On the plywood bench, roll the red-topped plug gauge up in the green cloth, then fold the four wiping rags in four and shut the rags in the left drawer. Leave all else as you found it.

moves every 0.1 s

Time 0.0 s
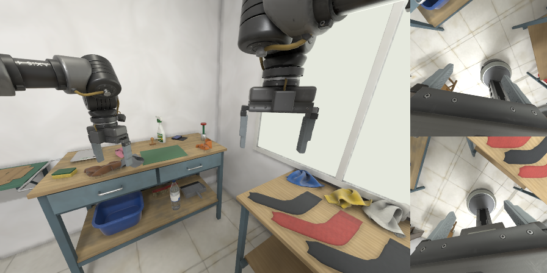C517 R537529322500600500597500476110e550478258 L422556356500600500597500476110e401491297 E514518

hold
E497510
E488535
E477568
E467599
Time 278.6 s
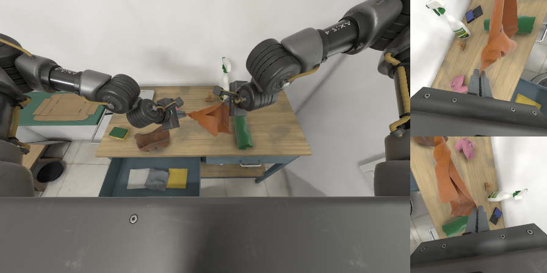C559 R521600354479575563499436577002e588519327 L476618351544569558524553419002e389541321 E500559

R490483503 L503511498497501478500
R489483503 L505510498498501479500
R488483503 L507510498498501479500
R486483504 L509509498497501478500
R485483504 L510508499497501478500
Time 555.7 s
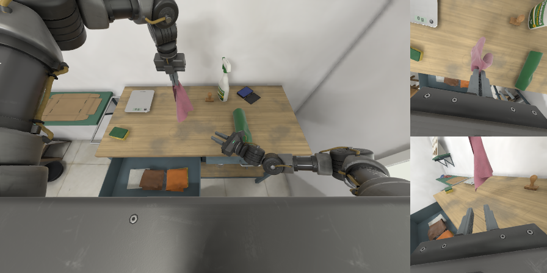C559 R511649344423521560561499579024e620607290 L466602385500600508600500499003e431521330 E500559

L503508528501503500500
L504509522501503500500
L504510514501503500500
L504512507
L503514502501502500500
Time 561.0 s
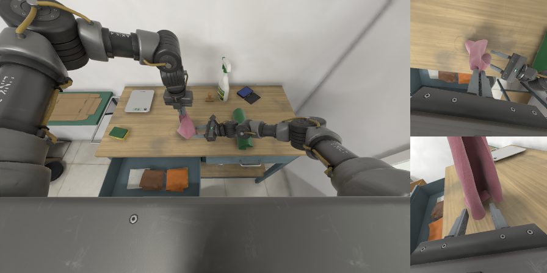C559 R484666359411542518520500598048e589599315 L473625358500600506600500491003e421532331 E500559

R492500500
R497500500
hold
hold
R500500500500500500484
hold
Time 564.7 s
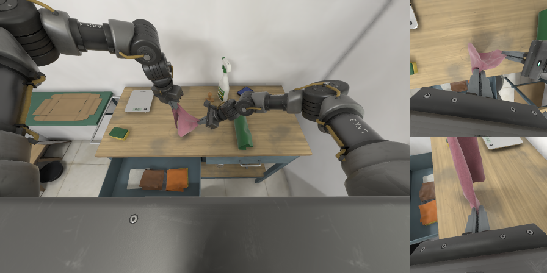C559 R491652366431570520512483598003e589574328 L464619363507599512594498465003e409528328 E500559

R510480513504498484500 L491498509502510499500
R509478514504498484500 L492499510503511499500
R508478514504498485500e478461511 L492499511503511498500
R507478515504498485500e476461509 L492499511503511498500
R506477516504498484500e473465507 L492500511502511498500
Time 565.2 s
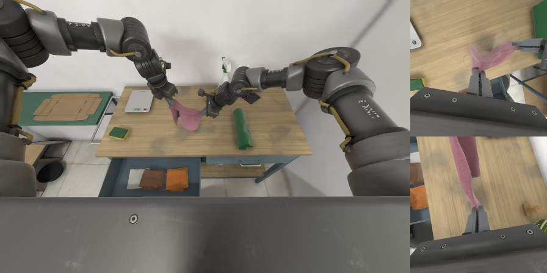C559 R495641373451584524503474597003e580555333 L460618368512598514585497448003e404528326 E500559

R505477515504498484500e473468505 L493500511502511499500
R505477516504498485500e470469503 L495501512503510499500
R506477516504498485500 L496501512503510499500
R505476516504498485500 L496502513503510498500
R503477516504498485500 L496502513503511498500
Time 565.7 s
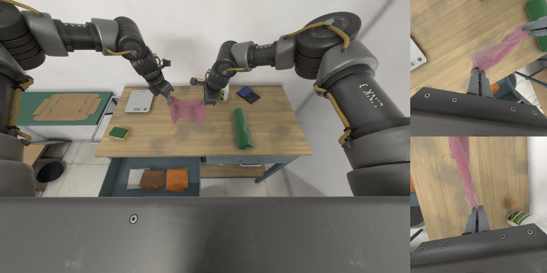C559 R498628382475592529490468594003e566540334 L457618374517597516573498432003e401529326 E500559

R502479515504498486500 L497502513503510499500
R501481514503498488500 L498502512502508499500e503499501
R501485511503499490500 L500502509502507499500
R501488509502499492500 L501501508502505500500
R500491505502499494500 L501501505501504500500
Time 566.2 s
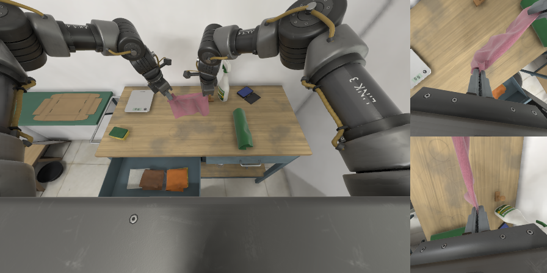C559 R499620388491594533482466592003e552532332 L457619380521596517564500423003e402529326 E500559

R500493504 L500500503
hold
R500499500500500499500 L500500500500501500500
hold
R501500500500500500500
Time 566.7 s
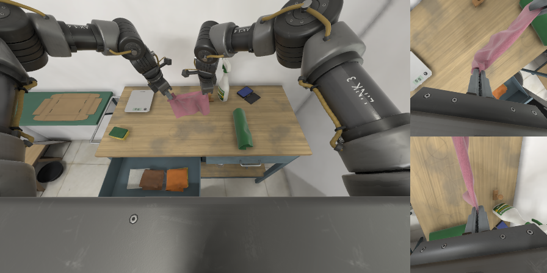C559 R499619389494594534481466592003e549531331 L457620380521596517563500422003e402530326 E500559

hold
hold
hold
hold
hold
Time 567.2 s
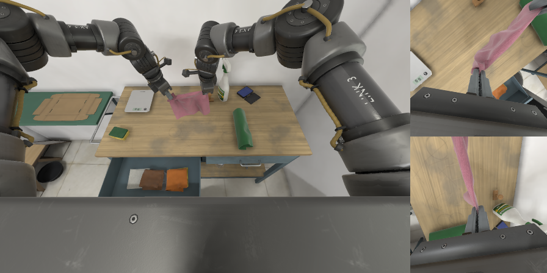C559 R499619389493594534481466592003e550531332 L457620380521596517563499422003e402530326 E500559

hold
hold
hold
hold
hold
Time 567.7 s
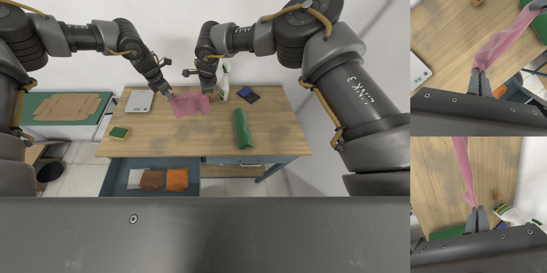C559 R499619389493594534481466592003e550531332 L457620380521596517563499422003e402530326 E500559

hold
hold
hold
hold
hold
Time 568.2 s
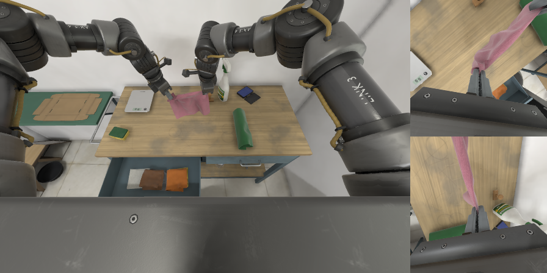C559 R499619389493594534481466592003e550531332 L457620380521596517563499422003e402530326 E500559

hold
hold
R500501500 L500501501
R500504501 L500502502500499500500
R500507503500500501500 L501504503500498500500
R501510505 L501506504500498500500
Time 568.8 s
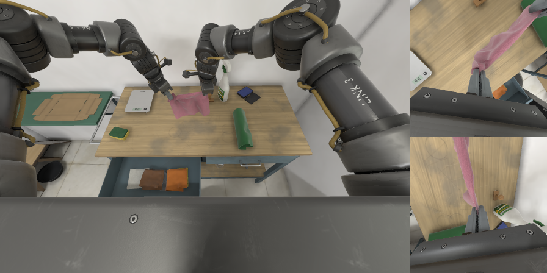C559 R499621389493594534481466592003e549532332 L457620381521596517564499423003e403531327 E500559

R502513506500499502500 L502509505500498500500
R502517505500499503500 L502512505500497500500
R502521505501499503500 L502515505500497500500
R502523504501499503500 L503516503501497500500
R503523501500499503500 L503518500
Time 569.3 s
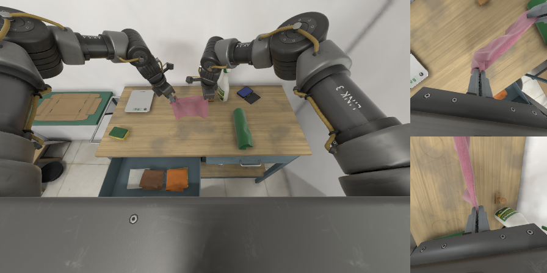C559 R499630392488593534481464592003e551540333 L458627383520596518567499426003e405535328 E500559

R503523497498499502500 L503518498500499500500
R503521493497499501500e502510501 L503519493
R504520490497500500500 L504517490
R504518486496500499500 L504518485
R504519483495500499500 L504519483
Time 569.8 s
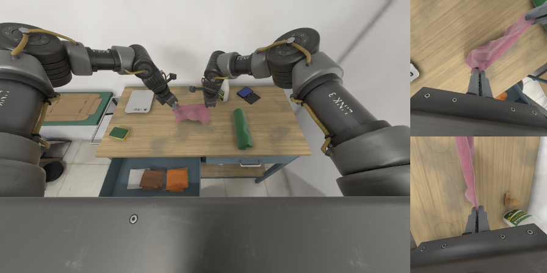C559 R501641388487595529481469593003e553546334 L459637380520596518568499427003e405542329 E500559

R504517482493499500500 L504519481
R505516481493500500500 L505519480
R505515480493500500500 L505518480e497508499
R504515478492500500500 L504517479
R503515478492499500500 L502516478
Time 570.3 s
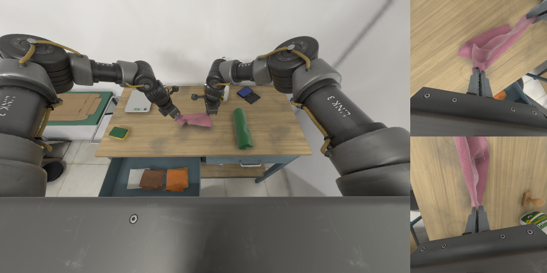C559 R503650377487598516481481596003e555550334 L462646369520596518568499427003e403547328 E500559

R502514478492499499500 L502517477
R501515478492500499500 L501517478
R500515477492500499500 L500517477
R500514478492500498500 L500517478
R500514477491500498500 L500517477
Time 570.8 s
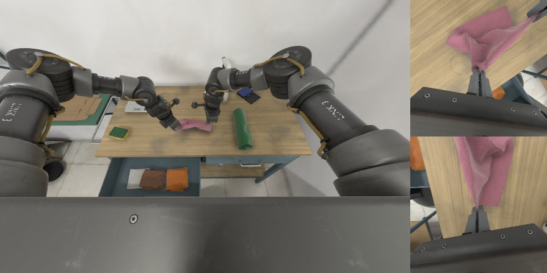C559 R504657366489599503480495598003e555555333 L462655358520596518568499427003e400553327 E500559

R500515477491500498500 L500516477e497510498
R501515478491500498500 L500516477e498511498
R500515479491500498500 L500516479e498511498
R500514481492500499500 L501515480e498511498
R500513483493500499500 L500513483
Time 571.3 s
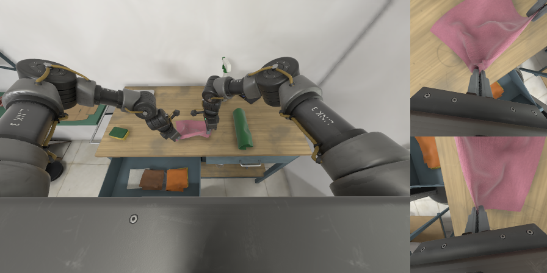C559 R504664357492599489480509598003e551561332 L462662348520596518568499427003e399559326 E500559

R501512485494500499500 L500511485
R501510488494500499500 L500509488
R500508490495500499500 L500507490
R500505494497500499500 L500505493
R500503496 L500504496
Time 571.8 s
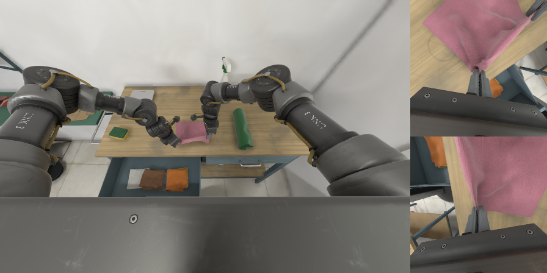C559 R504669351494598480480518596003e548566331 L462667342520596518568499427003e398562325 E500559

R500502498499500500500 L500502498
hold
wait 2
L500500500
R501501500 L500501500
R501503500 L501502500
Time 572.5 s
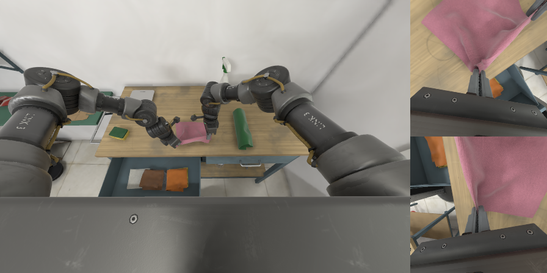C559 R504669351493598480480519596003e548566331 L462668342520596518568499427003e398563325 E500559

R500505500 L501503501
R499506502501500500500 L501503501
R499506504502501501500 L500504501
R499506507503502502500 L500504501500499500500
R499505508505502503500 L500504502
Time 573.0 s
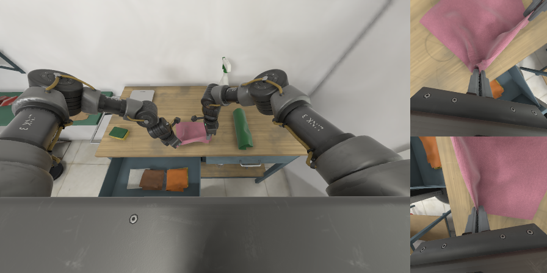C559 R504672353491598483482516597003e548568330 L463669342520596518568499427003e399565325 E500559

R500506508507503504500e514500503 L501504502500498500500
R500507506507503504500 L501505502
R499508504507503504500 L501505501
R499508502506503503500 L500505501500499500500
R499507501505502503500 L500504501
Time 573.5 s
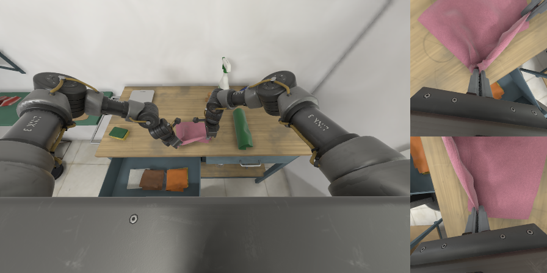C559 R503676355485599494486504599003e554570331 L463672343520596518570499429003e400567325 E500559

R500505501504501502500 L500503501
R500503501503501502500 L500502501
R500502501 L500502500
hold
hold
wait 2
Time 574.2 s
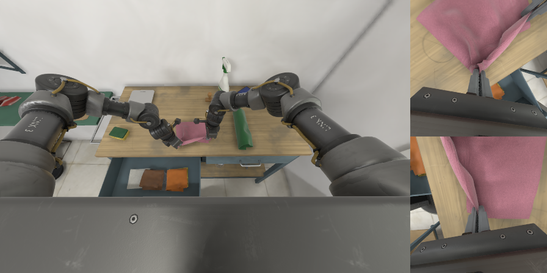C559 R503677356483598498487500599003e557571331 L463673344520596518570499429003e400568325 E500559

R501499499
R501497497500501500500
R501496495500502500500
R501497493
R502498491
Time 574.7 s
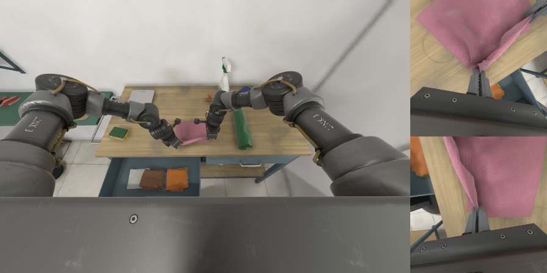C559 R503676354483598498489500599003e559570331 L463673343520596518570499429003e400568324 E500559

R502499489
R502500489
R501501489
R500501491
R500500493
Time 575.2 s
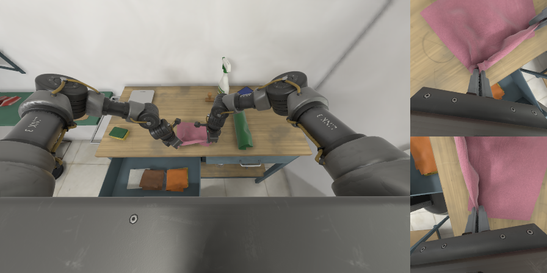C559 R504676349483598498489500599003e562571332 L463673343520596518570499429003e400568325 E500559

R500500496
R501500498
hold
hold
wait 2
R500500500500500500510
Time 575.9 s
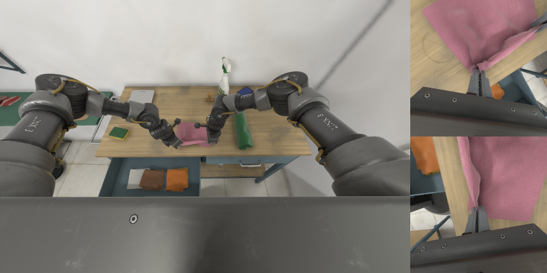C559 R504676348483598498489500599003e563571332 L463673343520596518570499429003e400568325 E500559

R500500500500500500506
hold
hold
hold
hold
R500500500500500500508
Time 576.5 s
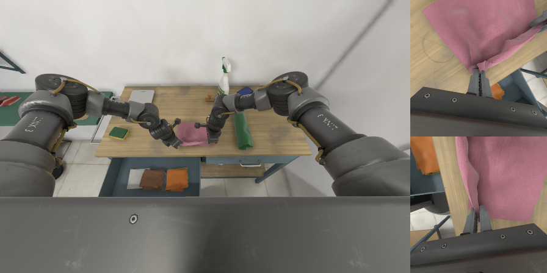C559 R504676348483598498489500599008e563571332 L463673343520596518570499429002e400568325 E500559

hold
hold
hold
R500500500500500500508
hold
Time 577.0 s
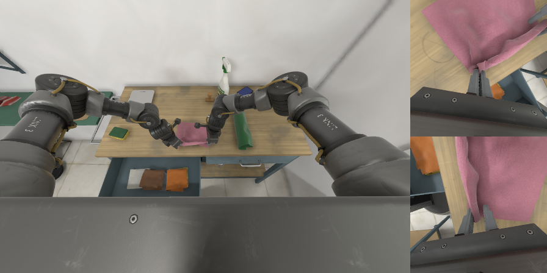C559 R504676348483598498489500599024e563571332 L463673343520596518570499429002e400568325 E500559

R500500500500500500508
hold
hold
R501500500
hold
hold
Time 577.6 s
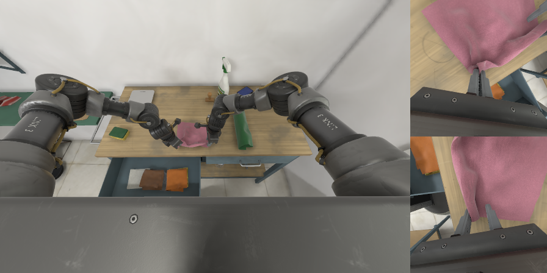C559 R505677348483598498489500599032e563571331 L463673343520596518570499429002e400568325 E500559

R500500500
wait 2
R499501500500500499500
R498501500501501498500
R497502499501502496500
R496502499501502494500
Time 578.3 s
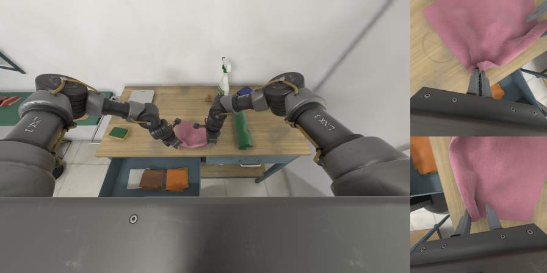C559 R504677348486599499490500600032e560571331 L463673343520596518570499429002e400568325 E500559

R495503499500503493500
R495503500500503494500
R496502500500502495500
R498501499501501497500
hold
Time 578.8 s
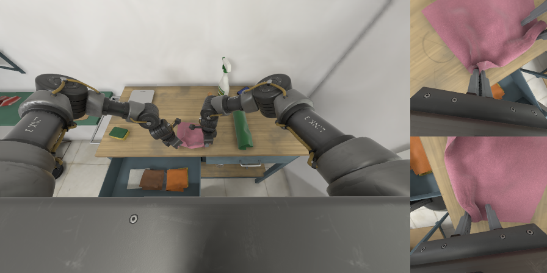C559 R502678348494600500493500600032e552572330 L463673343520596518570499429002e400568325 E500559

hold
hold
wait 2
R500501500
R500502500
R500503500
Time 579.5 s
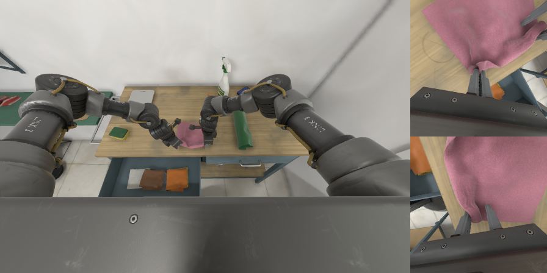C559 R502679348495600500494499600032e552572330 L463673343520596518570499429002e400568325 E500559

R500502500
R500502500
R500502500
hold
R500503500
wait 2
R500502500499500500507
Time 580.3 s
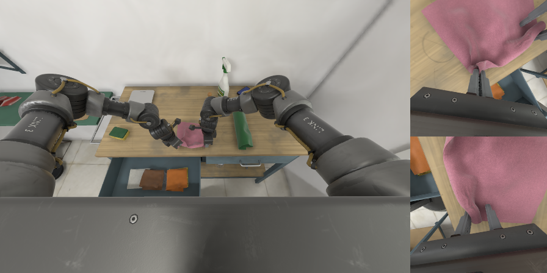C559 R502679348495600500494499600032e551573330 L463673344520596518570499429002e400568325 E500559

hold
R500502500500500500500
hold
R500502500500500500507
R500502502
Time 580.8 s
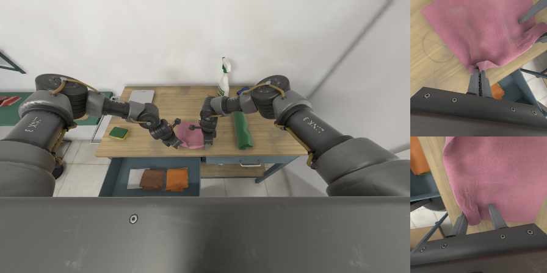C559 R502679348495600500494499600045e551573330 L463673344520596518570499429002e400568325 E500559

R500502502500500500506
R500502503
R500502503500500500507
R500502504
R501502503500500500506
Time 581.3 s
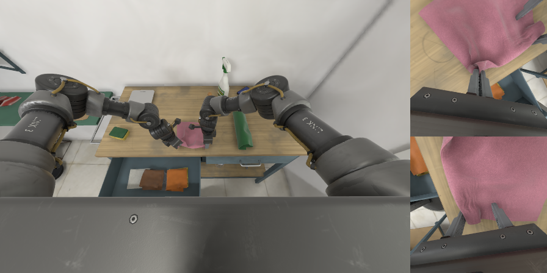C559 R502679349495600500494500600058e550573330 L463673344520596518570499429002e400568325 E500559

R501502503
R500502503500500500507
R500503504
R500502503500500500506
R500502503
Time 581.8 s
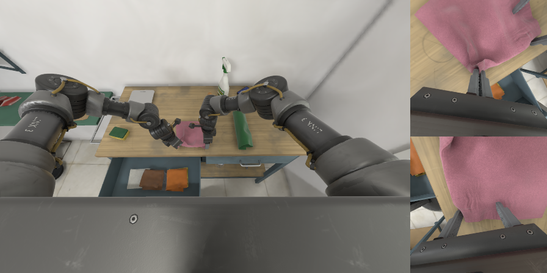C559 R502679351495600500494500600077e550573330 L463673344520596518570499429002e400568325 E500559

R500502503500500500507
R500502503
R500502503500500500506
R500502503
R500502504
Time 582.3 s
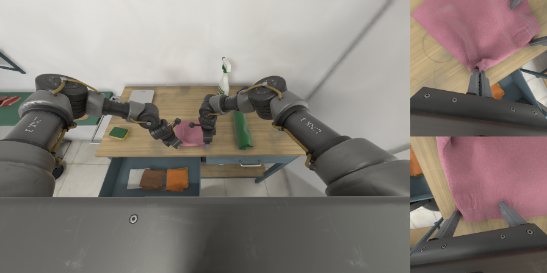C559 R501679352495600500494500600090e549573330 L463673344520596518570499429002e400568325 E500559

hold
R501503503
R501502502
hold
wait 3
R500502501500500500507
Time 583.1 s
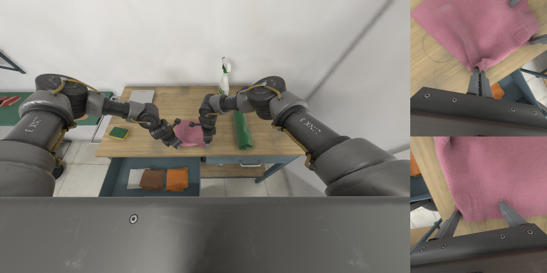C559 R501679353495600500494500600090e548573330 L463673344520596518570499429002e400568325 E500559

hold
hold
hold
R501502501500500500507
R501502502
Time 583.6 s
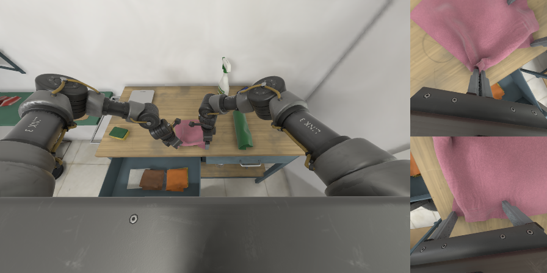C559 R501679353495600500494500600102e548573330 L463673344520596518570499429002e400568325 E500559

R500502503500500500507
R500502504
R500502504
R500502505
hold
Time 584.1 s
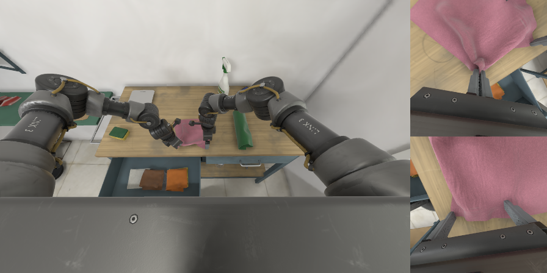C559 R501679355495600500494500600110e547573329 L463673344520596518570499429003e400568325 E500559

hold
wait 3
L499500500500499500500
L497501499
L494501499
L493502498
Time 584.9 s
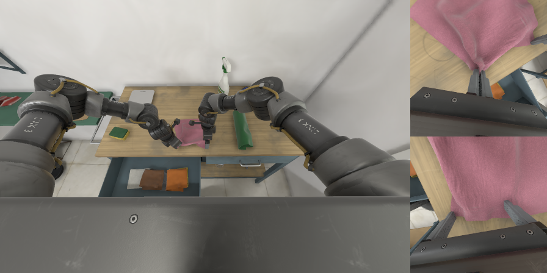C559 R501679355495600500494500600110e547573329 L462673343520596519571499429003e399568324 E500559

L492502498500499500500
L492502498
L493501499
hold
L497500500
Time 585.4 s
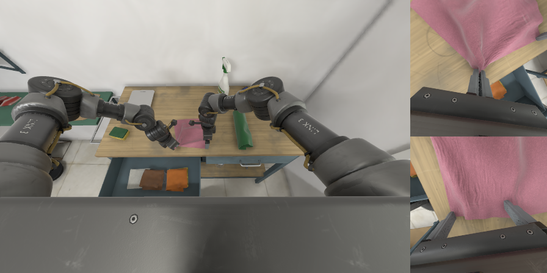C559 R501679355495600500494500600110e547573329 L458674342520596519571499430003e396568323 E500559

hold
L499500500
hold
hold
R500500501
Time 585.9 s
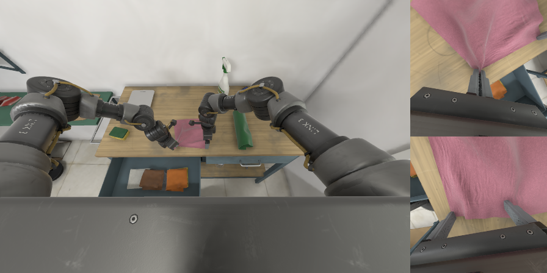C559 R501679355495600500494500600110e547573329 L458674342520596519571499430003e395568323 E500559

R500499501
R500495501
R500491500
R500487500
R501487499500500501489
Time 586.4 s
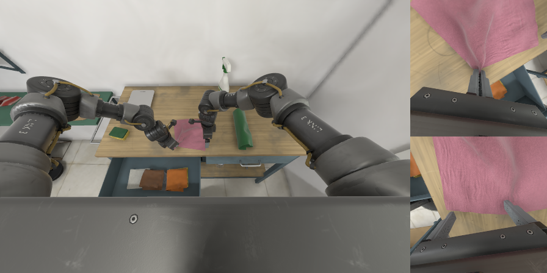C559 R501675355495600500494499600110e548571330 L458674342520596519571499430002e395568323 E500559

R501490499500501501500
R500494499500503501477
R498497498501507502500
R498497496501510503484
R498498494501514505500
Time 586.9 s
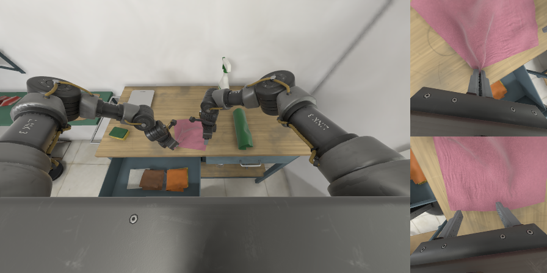C559 R501673354492600502505498600076e553569331 L458674342520596519571499430002e396568322 E500559

R498498494502516506491
R498498494502518506500
R497498493502518506492
R496499493502518506500
R496500493503519506494e516508498
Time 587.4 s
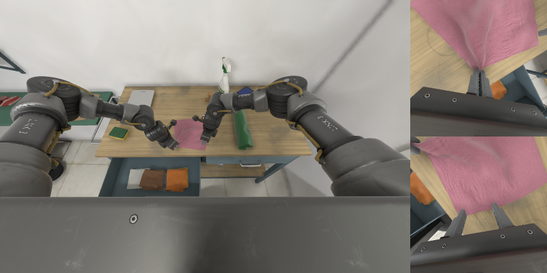C559 R500672351484598509532497595059e562573331 L458674342520596519571499430002e395568322 E500559

R497499494503519506500e514507498
R497500493502518506493e514509497
R498499494502518507500e513510497
R497499494502518507494
R498500494502516506500 L500500500
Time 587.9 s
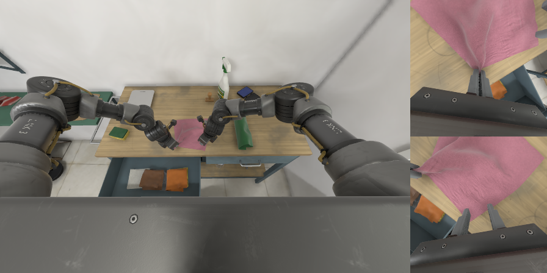C559 R498672348477595520563499577040e569577330 L458674342520596519571499430002e395568322 E500559

R498500495502514504500
R499500496501510503500
R499500497501507502500
hold
hold
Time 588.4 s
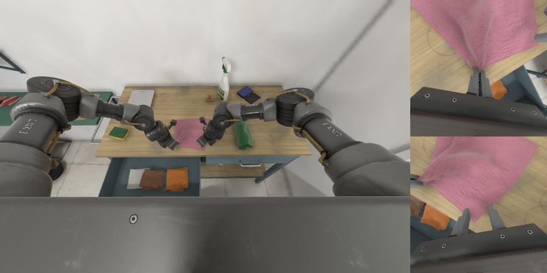C559 R497672346476594525573500568040e571581328 L458674342520596519571499430002e395568322 E500559

hold
R500500499500501500500
R498501498500503500500
R496502496500506500500 L501500500501501500500
R494504495500508500500 L501500500501503499500
R493506493500510500500 L501500500502504498500
